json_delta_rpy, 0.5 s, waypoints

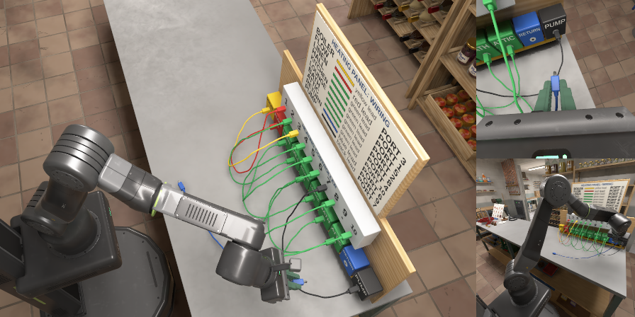R 595 -420 175, 59 -16 -79, -26 -96 0, 13. Base. Camera 377 -622 1178, 18 49 -85, 94 -35 0

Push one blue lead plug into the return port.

{"arm": {"position": {"x": 91.0, "y": -7.1, "z": -62.0}, "rotation": {"roll": 0.0, "pitch": -0.2, "yaw": 14.6}, "grip": 0.00}}
